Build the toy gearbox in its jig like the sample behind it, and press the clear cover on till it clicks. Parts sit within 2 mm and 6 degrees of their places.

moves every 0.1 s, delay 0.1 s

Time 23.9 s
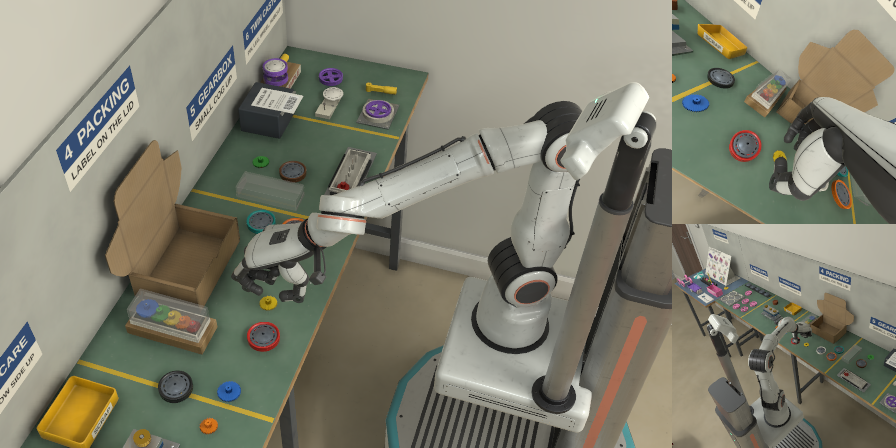C546 R465830514496600502403496525017t524539655i524594657m509562605r486557594l469555584e595736533

R480504449499501501500
R480504450499502501500
R480504449
R481505450499501500500
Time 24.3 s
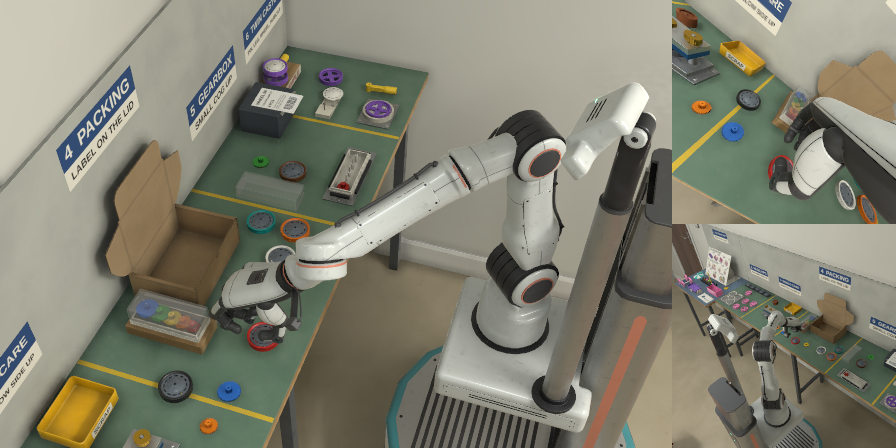C546 R455832491496600502404496528018t524539655i524594657m509562605r486557594l469555584e579738525

R481506450498502500500
R481506451
R481506452499501501500
R483507456500502501500
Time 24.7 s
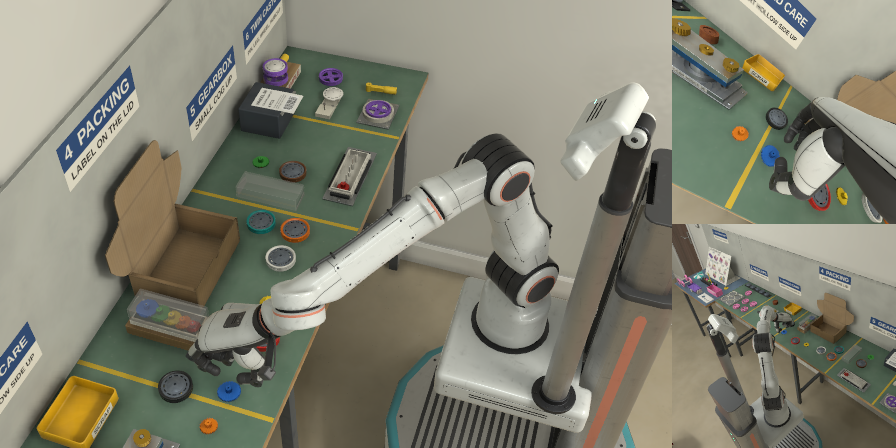C546 R446835467497600502405496531018t524539655i524594657m509562605r486557594l469555584e565744514

R486508463499502501500
R491508475
R496507490499500501500
R499506499
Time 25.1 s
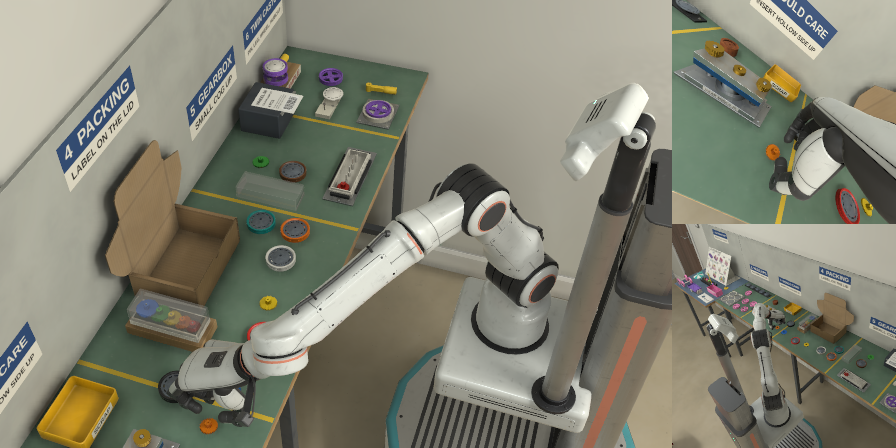C546 R441839455496600502406496533018t524539655i524594657m509562605r486557594l469555584e558749506

hold
hold
hold
hold
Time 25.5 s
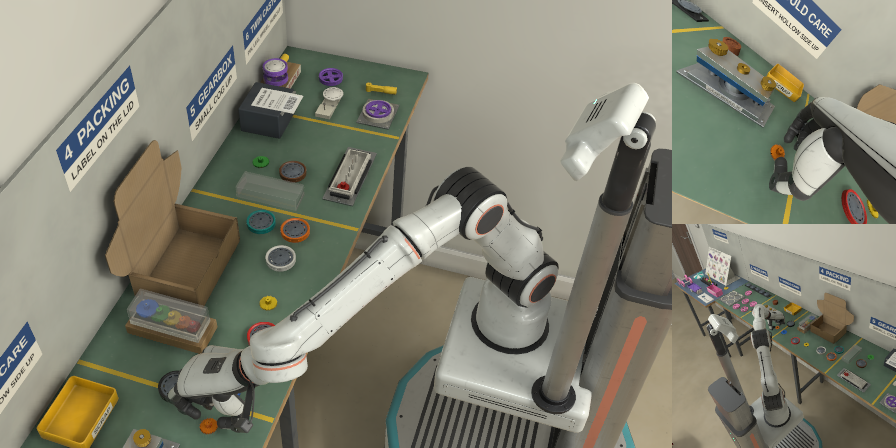C546 R441840455496600501406496533018t524539655i524594657m509562605r486557594l469555584e558749506

hold
R501498501
hold
hold
R501499501
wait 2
R500501501t500503499i500497499m500500499r500500499l501500499
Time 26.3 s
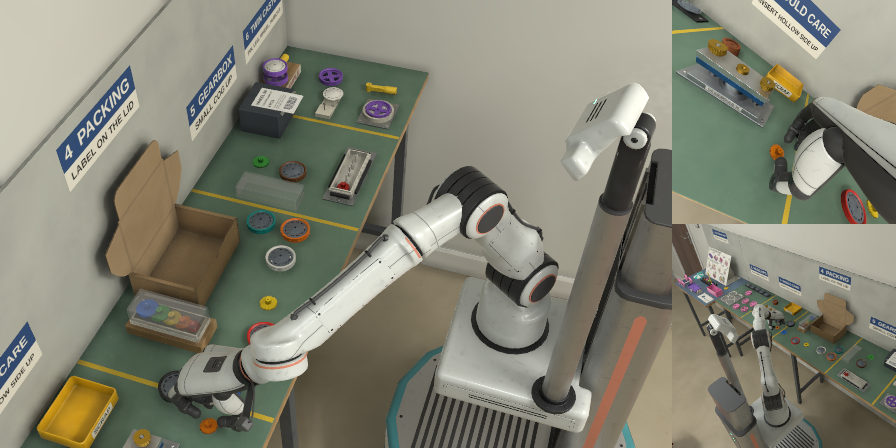C546 R441840455496600501406496533018t524539655i524594657m509562605r486557594l469555584e558749506

R499503501t500501500i500499500m500500501r499500500l501500500
R499504501
R499504501r500500501l500500501
R500505501
